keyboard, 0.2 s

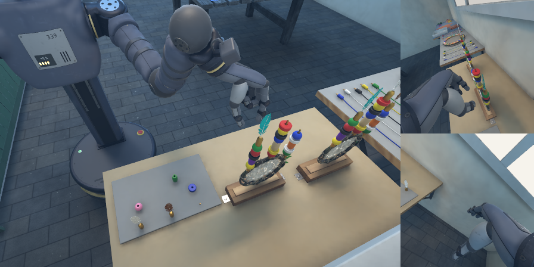R -514 327 170, 0 100 0, 41 0 -91, 96, tips 15 -12 123, 21 106 124, 4 106 125, -13 107 122, -28 104 102. L 116 334 319, 14 94 -32, -93 1 -38, 16, tips 15 -25 124, 15 -69 126, 6 -43 74, -10 -40 66, -21 -39 59. Base. Camera 1362, 1 77 64, 100 -2 0

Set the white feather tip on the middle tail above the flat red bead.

L> a14 f23 w17 k1 e3 l3
